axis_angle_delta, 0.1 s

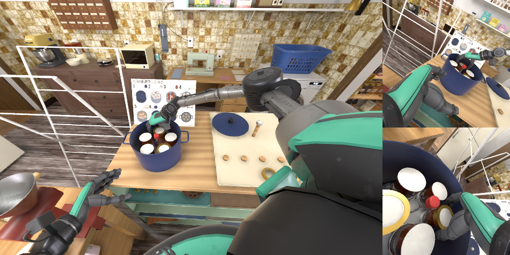R 593 -158 106, 16 -10 -98, 60 80 2, 74, tips 15 2 125, 23 91 125, 6 92 125, -10 40 62, -22 40 55. L 354 56 169, 11 -88 -47, -99 -13 0, 90, tips 15 6 124, 21 -100 125, 4 -100 125, -13 -100 122, -28 -100 105. Base. Head -32 42. Camera 77 -44 599, 62 -39 -68, -52 -85 1

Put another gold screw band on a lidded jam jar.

right position: 0.0 0.0 1.6; gripper: 7.3; thumb: 0.0 0.0 0.0; middle: 0.0 -0.1 0.0; ring: 0.0 0.0 0.2; little: 0.1 -0.1 0.3
left position: 0.0 0.0 0.0; thumb: 0.0 0.0 0.0; index: 0.0 0.1 0.0; middle: 0.0 0.0 0.0; ring: 0.0 0.0 0.0; little: 0.0 0.0 0.0
base: 0.0 0.0 0.0
